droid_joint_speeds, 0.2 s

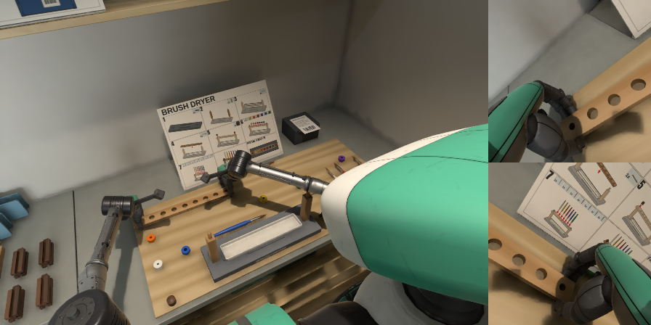R joints 65 -1 -55 51 18 -67 48, 665 21 22, 0 0 -100, 100 -4 0, 33, tips 15 20 125, 24 68 126, 6 68 126, -10 41 66, -21 39 60. L joints 77 45 -82 62 68 -43 21, 675 327 22, 0 0 -100, -100 4 0, 34, tips 15 -21 124, 24 -70 126, 6 -71 125, -10 -40 66, -21 -39 60. Torso joints 258. Base. Camera -1 247 763, 68 -30 -66, -44 -89 -5

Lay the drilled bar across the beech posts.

[0.01, 0.00, 0.00, 0.01, 0.00, -0.02, 0.00, 0.81, 0.003, 0.039, -0.009, -0.002, -0.006, -0.007, 0.000, -0.015, -0.007, 0.000, -0.001, -0.006, -0.003, -0.001, -0.008, 0.01, 0.01, 0.00, 0.02, 0.00, -0.01, 0.01, 0.82, 0.005, -0.066, -0.015, -0.004, 0.022, -0.009, 0.000, 0.030, -0.010, 0.000, 0.003, -0.012, 0.004, 0.000, -0.015, 0.000, 0.000, 0.000, 0.00]
